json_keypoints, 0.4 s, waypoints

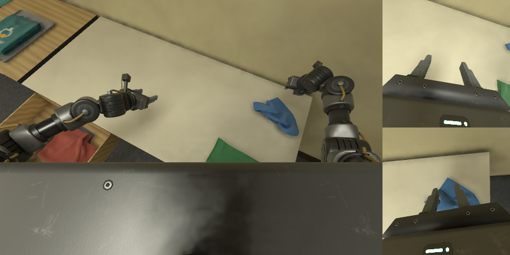R 622 -502 328, 47 -16 -87, -32 -95 0, 38. L 548 197 379, 67 -34 -66, -44 -90 1, 70. Base. Head 0 66. Camera 110 0 996, 41 0 -91, 0 -100 0
{"right": {"points": [565.7, -483.2, 432.5, 630.8, -474.5, 328.0, 612.5, -529.5, 328.1]}, "left": {"points": [467.0, 237.5, 458.1, 528.0, 157.0, 379.2, 567.5, 237.6, 378.6]}, "base": [0.0, 0.0, 0.000], "head": [0.000, 1.151]}

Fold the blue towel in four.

{"right": {"points": [592.9, -483.3, 434.7, 657.6, -474.6, 329.9, 639.2, -529.5, 330.0]}, "left": {"points": [471.7, 242.8, 463.7, 531.3, 159.4, 386.9, 574.1, 238.3, 386.9]}, "base": [0.1, 0.0, 0.000], "head": [0.001, 1.150]}
